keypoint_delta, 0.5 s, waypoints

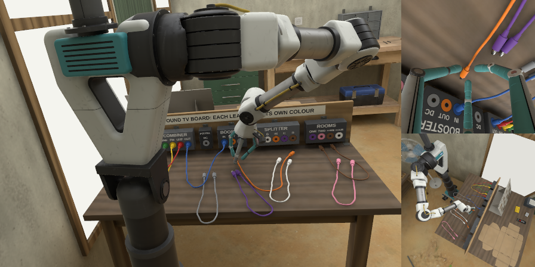R 85 585 1064, -22 92 33, -97 -17 -17, 30, tips 0 -22 199, 18 11 200, -19 11 199. Base. Camera 616, -5 40 92, 99 11 0

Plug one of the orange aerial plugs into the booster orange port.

R493492537503511472501513444t500499500i501501500m499500500 B500500500
